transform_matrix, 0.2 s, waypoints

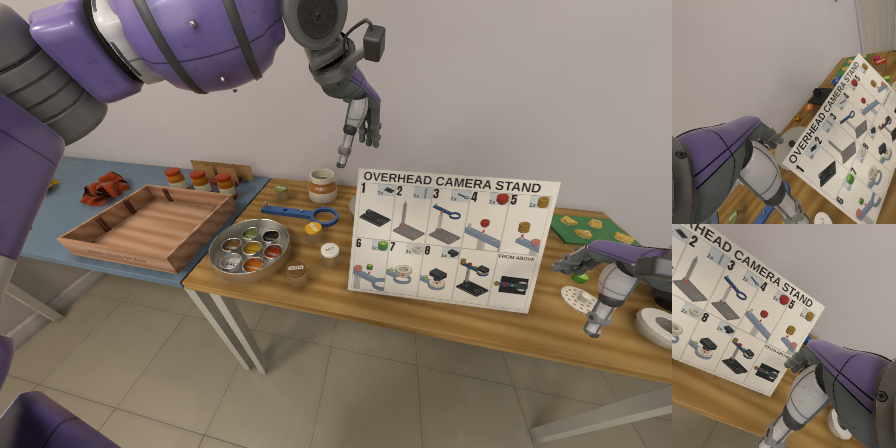R 496 -263 982, 0 0 -100, 100 1 0, 96, tips 15 -12 123, 21 106 124, 4 106 125, -13 107 122. L 575 129 1135, 0 0 -100, -97 26 0, 96, tips 15 12 123, 21 -106 124, 4 -106 125, -13 -107 122. Base. Head 20 40. Camera 173 30 1300, 72 26 -64, 34 -94 0
right matrix: -0.007 1.000 0.002 0.496 1.000 0.007 0.002 -0.263 0.002 0.002 -1.000 0.982; gripper: 0.096; thumb: 0.015 -0.012 0.123; index: 0.021 0.106 0.124; middle: 0.004 0.106 0.125; ring: -0.013 0.107 0.122
left matrix: -0.259 -0.966 0.000 0.575 -0.966 0.259 0.001 0.129 -0.001 0.000 -1.000 1.135; gripper: 0.096; thumb: 0.015 0.012 0.123; index: 0.021 -0.106 0.124; middle: 0.004 -0.106 0.125; ring: -0.013 -0.107 0.122
base: 0.000 0.000 0.000
head: 0.349 0.699

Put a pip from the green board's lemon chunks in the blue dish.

right matrix: -0.007 1.000 0.002 0.496 1.000 0.007 0.003 -0.263 0.003 0.002 -1.000 0.981
left matrix: -0.259 -0.966 0.000 0.574 -0.966 0.259 0.002 0.129 -0.002 0.001 -1.000 1.135
base: 0.021 -0.029 0.000
